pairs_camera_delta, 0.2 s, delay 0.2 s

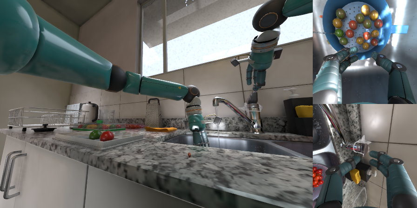R 401 -81 427, 40 67 62, 28 -74 61, 21, tips 0 -20 145, 12 19 147, -12 19 147. L 161 183 357, 10 95 -28, -55 -19 -81, 30, tips 0 24 145, 12 -24 146, -12 -23 146. Base. Head 29 -9. Camera 226, 0 -99 15

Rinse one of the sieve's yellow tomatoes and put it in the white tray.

R: grip=+1 thumb thumb_x=+0 thumb_y=+0 thumb_z=+0 index index_x=+0 index_y=+0 index_z=+0 middle middle_x=+0 middle_y=+0 middle_z=+0 | L: position x=+12 y=+14 z=+3 rotation rx=-0.3 ry=-0.7 rz=-0.3 grip=-1 thumb thumb_x=+0 thumb_y=+0 thumb_z=+0 index index_x=+0 index_y=+0 index_z=+0 middle middle_x=+0 middle_y=+0 middle_z=+0
